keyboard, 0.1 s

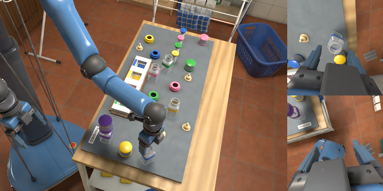R -332 869 465, 30 95 -13, -39 0 -92, 94. L 94 960 482, 0 100 0, -66 0 -76, 72. Base. Camera 1950, 6 80 60, 100 -7 0

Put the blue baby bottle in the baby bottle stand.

L> f6 e1
